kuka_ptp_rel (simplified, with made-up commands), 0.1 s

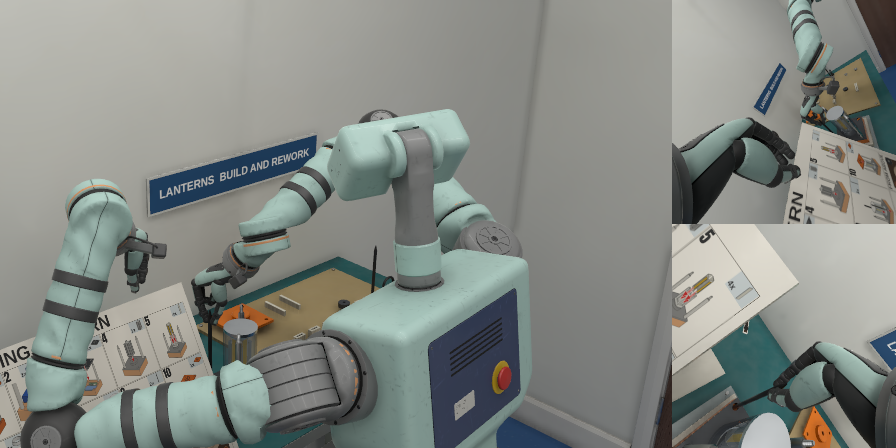R joints 124 45 -103 117 -134 71 -101, 483 -2 162, 1 2 -100, 98 20 1, 0, tips 13 30 105, 14 45 106, 6 36 58. L joints 61 52 8 122 139 -132 59, 426 200 324, 10 -14 -99, -58 80 -17, 9, tips 13 -29 105, 18 -50 105, 4 -50 106. Torso joints 201. Base. Camera -573 1013 957, 57 -73 -39, -78 -63 5

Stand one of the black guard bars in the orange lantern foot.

R: PTP_REL {A1 -0.51, A2 -0.36, A3 -0.26, A4 0.00, A5 -0.83, A6 -0.07, A7 0.64}
R: GRIP(0.5)
L: GRIP(8.4)
